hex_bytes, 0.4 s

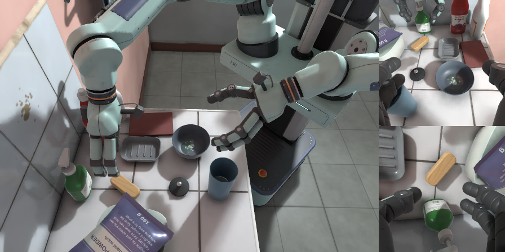R -184 577 335, -4 96 -28, 5 -27 -96, 64, tips 0 -44 176, 15 42 178, -15 42 178. L 88 528 426, -84 53 -6, -6 1 100, 129, tips 0 77 177, 15 -75 178, -15 -75 178. Camera 1523, 2 79 61, 100 -3 0

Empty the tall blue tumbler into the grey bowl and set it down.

86080D8F78688EDE1793A80080080080080080080080080074343475D74779C864262800800800800800800800800800
